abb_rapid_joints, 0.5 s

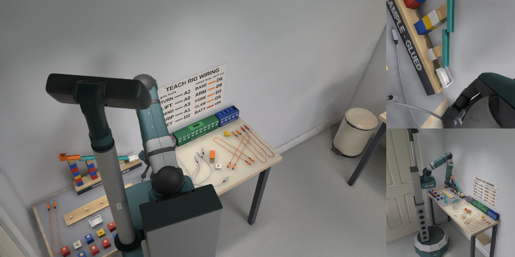R joints 1 53 139 -54 -32, 441 -13 118, 14 -32 -93, 91 41 0, 0, tips 17 39 107, 19 51 108, 7 45 63. Torso joints 796. Base. Camera -613 160 1449, 66 -24 -71, -34 -94 1
MoveAbsJ [1.2,53.2,139.3,-54.2,-32.3], vmax, fine, tool0;
g_MoveTo 0.0;
Set_thumb [17.5,39.2,107.3];
Set_index [19.2,50.6,108.4];
Set_middle [6.5,44.8,62.9];
Set_torso [795.8];
Set_base [0.0,0.0,0.0];

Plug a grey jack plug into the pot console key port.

MoveAbsJ [6.2,60.1,131.1,-53.2,-32.4], vmax, fine, tool0;
g_MoveTo 0.3;
Set_thumb [18.5,48.3,101.8];
Set_index [21.3,41.1,101.9];
Set_middle [6.5,44.1,63.5];
